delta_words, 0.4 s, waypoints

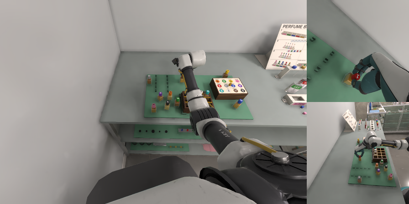R 196 567 637, 1 100 0, -1 0 100, 12, tips 15 33 124, 24 60 126, 6 60 126, -10 41 64, -21 39 58. Base. Camera 642, 0 81 59, 100 0 0

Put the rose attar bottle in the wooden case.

R up 3 near 1 tipaway 0 close 12t501512497i499494498m500493497r500500496l501500496 B499499500
